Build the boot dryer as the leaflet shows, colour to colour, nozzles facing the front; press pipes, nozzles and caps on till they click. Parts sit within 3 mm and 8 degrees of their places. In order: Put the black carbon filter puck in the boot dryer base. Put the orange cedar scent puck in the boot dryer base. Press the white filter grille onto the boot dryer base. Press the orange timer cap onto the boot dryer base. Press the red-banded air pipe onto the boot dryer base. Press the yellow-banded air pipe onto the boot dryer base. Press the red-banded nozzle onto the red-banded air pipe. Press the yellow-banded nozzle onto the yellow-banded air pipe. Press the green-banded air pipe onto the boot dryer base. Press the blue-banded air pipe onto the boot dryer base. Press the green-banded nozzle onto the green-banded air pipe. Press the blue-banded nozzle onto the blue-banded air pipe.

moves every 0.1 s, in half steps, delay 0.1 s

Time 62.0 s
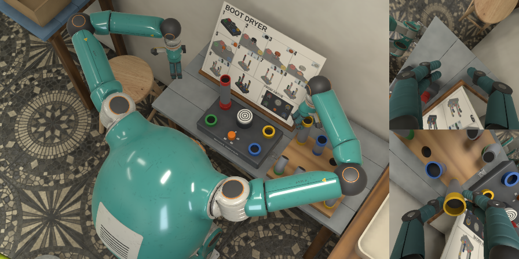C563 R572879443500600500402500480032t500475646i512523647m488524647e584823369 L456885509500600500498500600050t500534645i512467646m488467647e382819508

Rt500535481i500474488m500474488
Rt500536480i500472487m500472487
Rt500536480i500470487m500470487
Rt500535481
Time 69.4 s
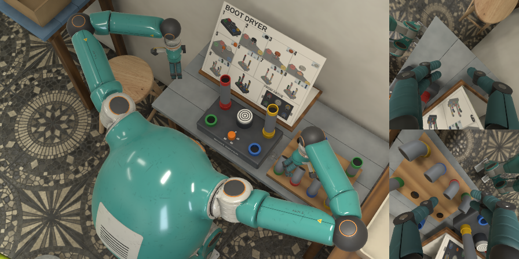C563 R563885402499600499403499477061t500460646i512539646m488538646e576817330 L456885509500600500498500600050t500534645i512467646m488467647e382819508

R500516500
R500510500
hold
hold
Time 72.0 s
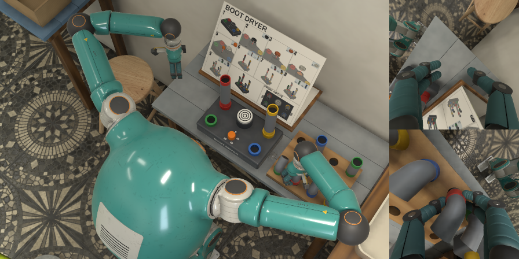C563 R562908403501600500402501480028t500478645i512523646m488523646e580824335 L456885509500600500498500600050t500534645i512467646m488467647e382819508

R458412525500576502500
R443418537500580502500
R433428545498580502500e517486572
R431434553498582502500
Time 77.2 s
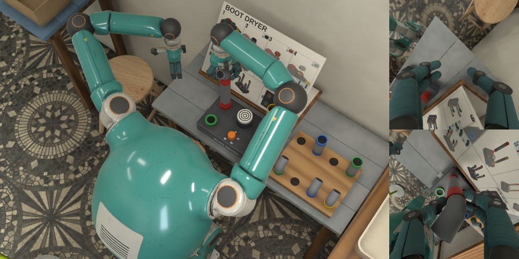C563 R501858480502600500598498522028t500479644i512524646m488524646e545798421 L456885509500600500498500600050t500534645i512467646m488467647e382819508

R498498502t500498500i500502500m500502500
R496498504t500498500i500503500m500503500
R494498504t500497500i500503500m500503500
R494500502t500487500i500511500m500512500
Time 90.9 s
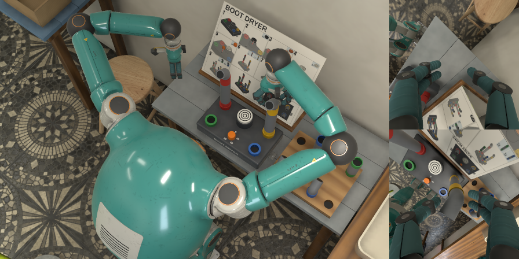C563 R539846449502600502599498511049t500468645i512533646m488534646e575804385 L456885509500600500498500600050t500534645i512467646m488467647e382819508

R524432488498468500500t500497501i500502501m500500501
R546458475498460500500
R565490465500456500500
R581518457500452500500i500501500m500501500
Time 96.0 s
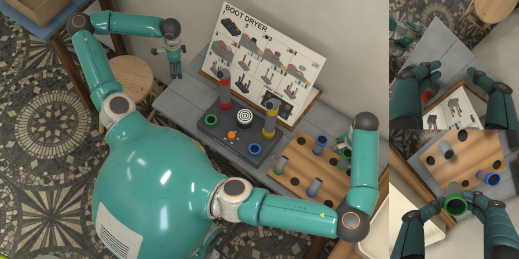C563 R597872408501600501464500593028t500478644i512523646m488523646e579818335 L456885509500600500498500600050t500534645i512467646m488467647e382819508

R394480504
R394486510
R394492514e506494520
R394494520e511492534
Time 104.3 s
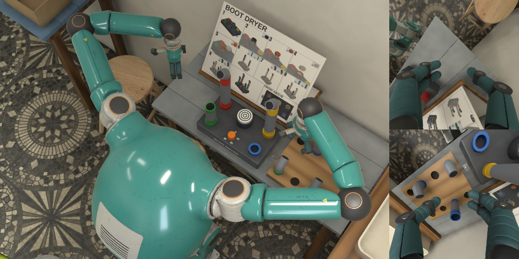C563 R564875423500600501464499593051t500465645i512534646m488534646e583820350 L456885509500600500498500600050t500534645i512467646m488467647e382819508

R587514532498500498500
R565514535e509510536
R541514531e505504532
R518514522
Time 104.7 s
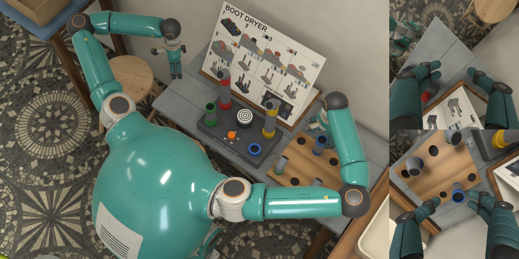C563 R583879429499600500464500593051t500465645i512534646m488534646e584823354 L456885509500600500498500600050t500534645i512467646m488467647e382819508

R504514510
R500510502
hold
hold
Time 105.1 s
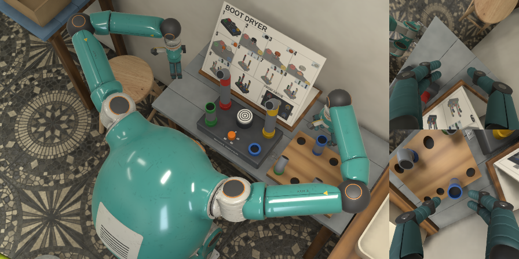C563 R585881432500600500464500593051t500465645i512534646m488534646e584824357 L456885509500600500498500600050t500534645i512467646m488467647e382819508

R500502500
hold
hold
R500518500
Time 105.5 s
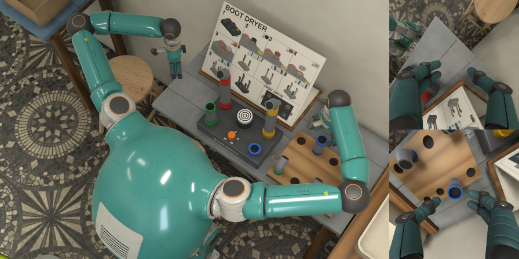C563 R585882432500600500464500593051t500465645i512534646m488534646e584824357 L456885509500600500498500600050t500534645i512467646m488467647e382819508

R500540502
R500556502500498502500
R500558500t500504500i500496500m500496500
R500546500500500500500t500511500i500488500m500488500
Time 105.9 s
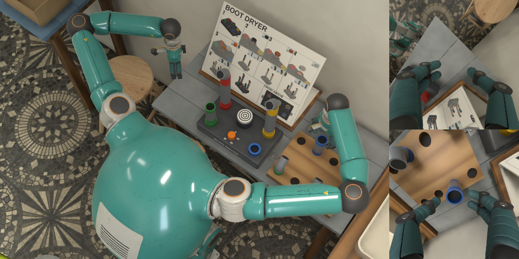C563 R585889432500600500463500593051t500465645i512534646m488534646e585827357 L456885509500600500498500600050t500534645i512467646m488467647e382819508

R500532500t500512500
R500516500t500511500i500488500m500489500
Rt500508498i500495499m500495499
Rt500521491i500485494m500484494
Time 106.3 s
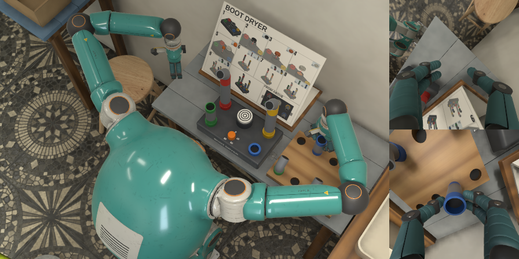C563 R585896432500600500463500593032t500475646i512524647m488524647e585830358 L456885509500600500498500600050t500534645i512467646m488467647e382819508

Rt500533482i500475489m500474489
Rt500534481i500473488m500472488
Rt500535481i500471488m500470488
hold
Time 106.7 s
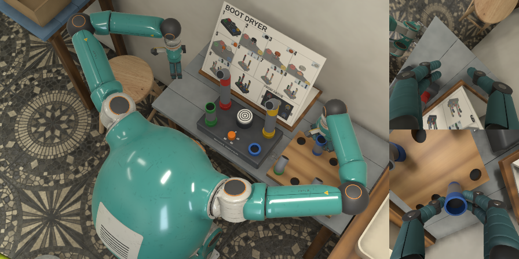C563 R585896432500600500463500593028t500478644i512523646m488523646e585830358 L456885509500600500498500600050t500534645i512467646m488467647e382819508

hold
R500478500m500470487
R498452500
R488424498
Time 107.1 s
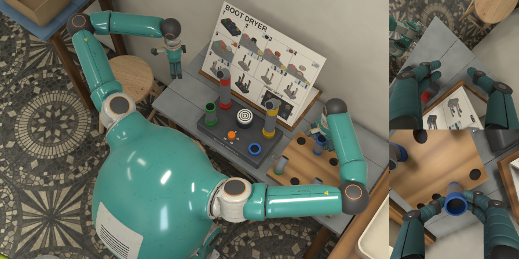C563 R585893432500600500463500593028t500478644i512523646m488523646e585829358 L456885509500600500498500600050t500534645i512467646m488467647e382819508

R474410492e496460492
R450414483
R425430471
R411450464502500500500
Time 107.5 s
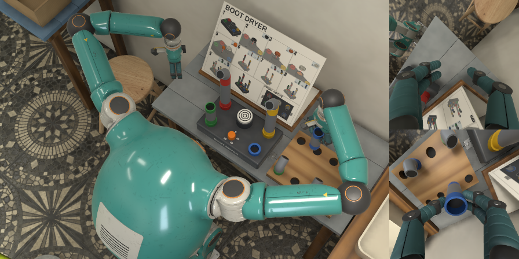C563 R577876429500600500463500593028t500478644i512523646m488523646e584822356 L456885509500600500498500600050t500534645i512467646m488467647e382819508

R403466462
R395480466
R392486474500502502500
R390494490e501484536
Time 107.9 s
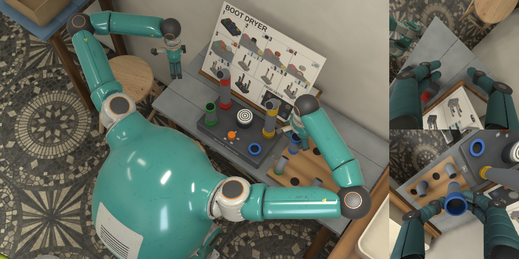C563 R556869422501600502463499593028t500478644i512523646m488523646e582818351 L456885509500600500498500600050t500534645i512467646m488467647e382819508

R392498506
R399508530
R411518548502500502500
R437526547
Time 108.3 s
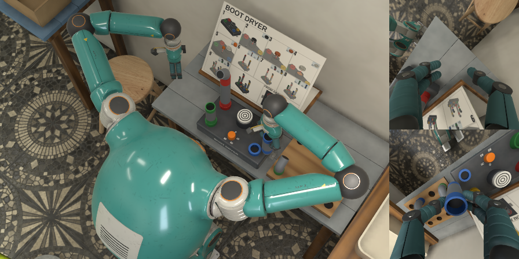C563 R533869425500600502464498593028t500478644i512523646m488523646e582816365 L456885509500600500498500600050t500534645i512467646m488467647e382819508

R465530535
R486526518
R496520506
R500514502500500502500
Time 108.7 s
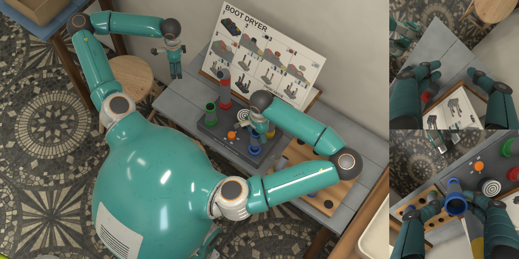C563 R526875431500600503464498593028t500478644i512523646m488523646e581819379 L456885509500600500498500600050t500534645i512467646m488467647e382819508

R500508500
hold
hold
hold
R502508498
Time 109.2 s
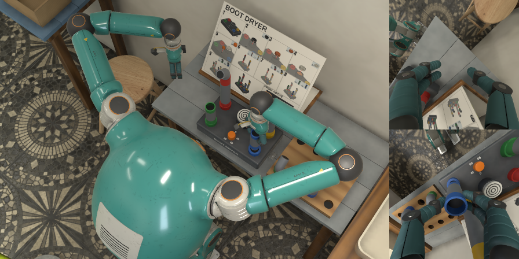C563 R526876431499600502464497593028t500478644i512523646m488523646e582820379 L456885509500600500498500600050t500534645i512467646m488467647e382819508

R502514498
R502516498
R500516500
R500520500
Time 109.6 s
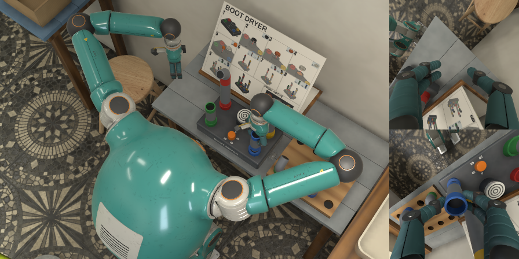C563 R527879431499600502464497593028t500478644i512523646m488523646e582821379 L456885509500600500498500600050t500534645i512467646m488467647e382819508

R500524500
R500524500
R500524500
R500520500
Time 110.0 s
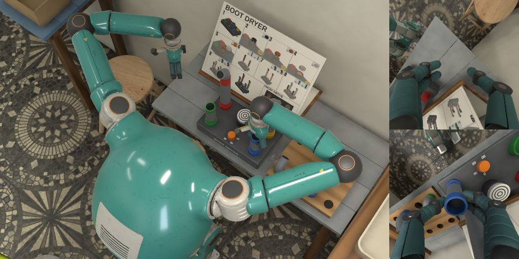C563 R527884431499600502464497593028t500478644i512523646m488523646e582824379 L456885509500600500498500600050t500534645i512467646m488467647e382819508

R500526498t500533483e502508500
R500530498500500502500t500534482m500470488e500510500
R500530500
R500532500
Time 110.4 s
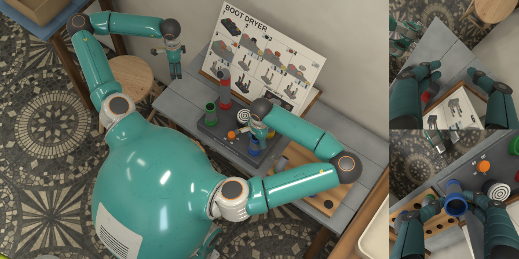C563 R527885431499600504464496593028t500478644i512523645m488523646e582824379 L455885509500600500498500600050t500534645i512467646m488467647e382819508

hold
hold
R500518500
R500506500
R500500500
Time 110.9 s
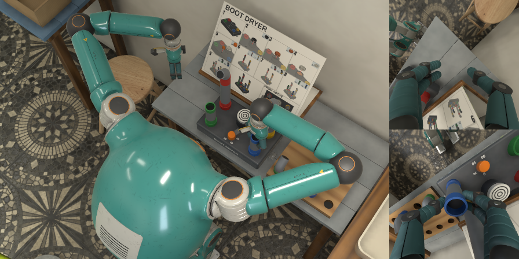C563 R527884431499600504464496593028t500478643i512523645m488523646e582824379 L456885509500600500498500600050t500534645i512467646m488467647e382819508

R500496500
hold
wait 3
Rt500519493i500485496m500485496
R500500500t500499500i500499500m500499500
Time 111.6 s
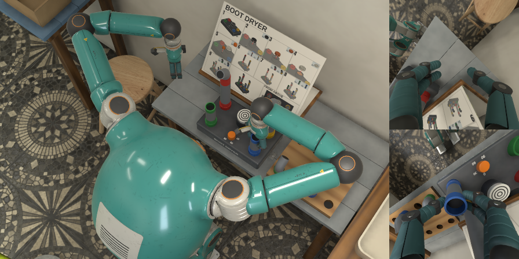C563 R527884431498600503464496593029t500477644i512523646m488523646e582824379 L456885509500600500498500600050t500534645i512467646m488467647e382819508

Rt500499500i500501500m500501500
Rt500498500i500502500m500502500
Rt500498500i500503500m500503500
Rt500493500i500507500m500508500
Rt500492501i500507500m500508500
hold
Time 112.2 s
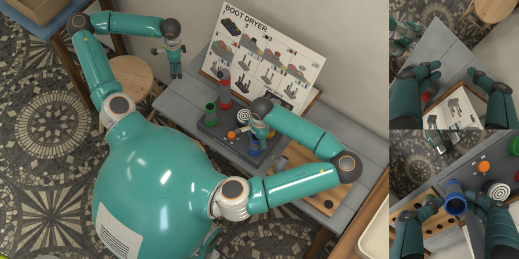C563 R527884431499600503464497593041t500471644i512529646m488529647e582824379 L456885509500600500498500600050t500534645i512467646m488467647e382819508

Rm500502500
R500498500t500495500i500504500m500504500
R500478500t500493500i500507500m500506500
R500458500500496500500
R506444496500484498500
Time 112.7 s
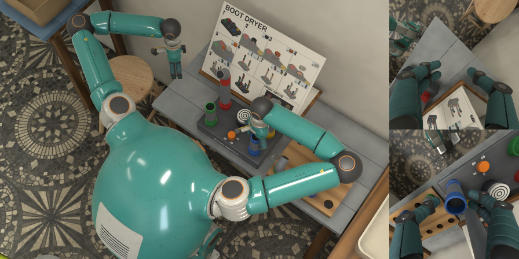C563 R527882431499600503464497593055t500463645i512535646m488536647e582823379 L456885509500600500498500600050t500534645i512467646m488467647e382819508

R516442488498466498500
R537458471498446500500
R557482455498432500500
R567508445498424498500e506502402
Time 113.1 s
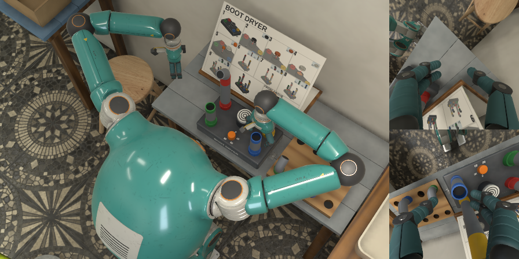C563 R531871428499600502443497582062t500460645i512539646m488539647e582818372 L456885509500600500498500600050t500534645i512467646m488467647e382819508

R569524445498418498500
R561544451498416498500
R549558461500420496500
R532560475500434496500
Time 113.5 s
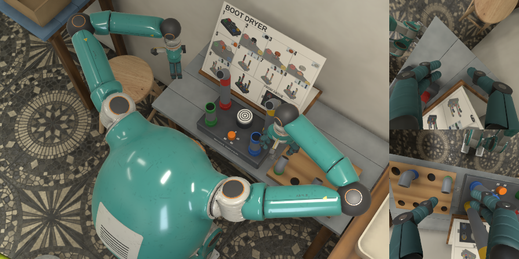C563 R545876417499600500407499537062t500460645i512539646m488539647e583820352 L456885509500600500498500600050t500534645i512467646m488467647e382819508

R514550490500450498500
R504536498500470500500
R500522500500486500500
R500512500
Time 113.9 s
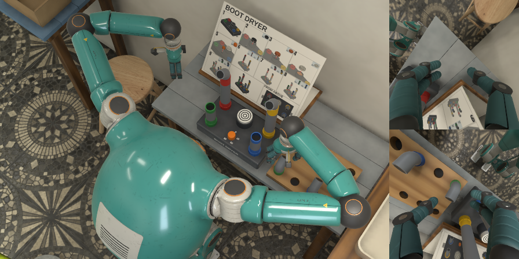C563 R549887413500600500400500500062t500460645i512539646m488539647e583824347 L456885509500600500498500600050t500534645i512467646m488467647e382819508

R498506500
R498504500
R500502500
hold
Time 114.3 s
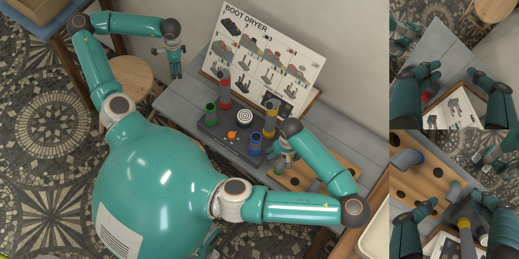C563 R549888413500600500400500498062t500460645i512539646m488539647e583825347 L456885509500600500498500600050t500534645i512467646m488467647e382819508

hold
R500518500
R498540500500502500500
R498562500
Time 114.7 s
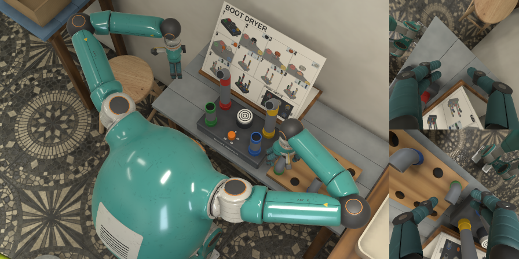C563 R549891413500600500400500498062t500460645i512539646m488539647e583825347 L456885509500600500498500600050t500534645i512467646m488467647e382819508

R500574500
R498574502e504532516
R496564504t500504500i500496500m500496500
R496548504t500512500i500488500m500488500
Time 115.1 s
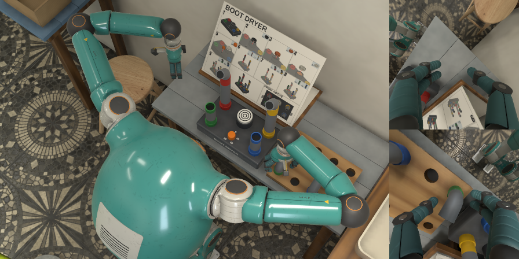C563 R549906414500600500400500499062t500460645i512539646m488539647e584832349 L456885509500600500498500600050t500534645i512467646m488467647e382819508

R496532502t500512500i500488500m500488500
R496514502t500512500i500488500m500488500
R498504500t500511500i500488500m500488500
Rt500504499i500497499m500496499
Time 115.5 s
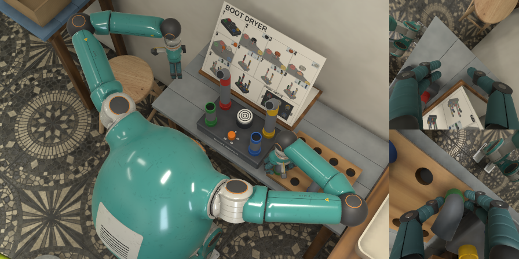C563 R548912414500600500400500499034t500474645i512525646m488525647e585836352 L456885509500600500498500600050t500534645i512467646m488467647e382819508

Rt500516494i500489496m500488496
Rt500529486i500479492m500478491
Rt500536481i500473489m500472488
Rt500534482
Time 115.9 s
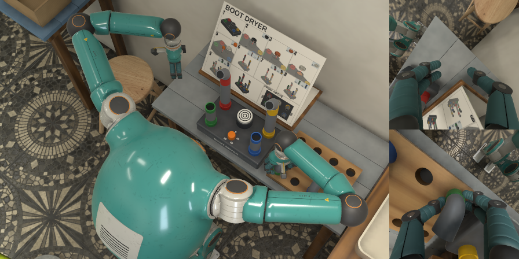C563 R548912414500600500400500499029t500477644i512523646m488523646e585836351 L456885509500600500498500600050t500534645i512467646m488467647e382819508

Rt500535482i500472489m500471488
Rt500534482i500471488
hold
R500496500
R500478500
R500456500500506500500
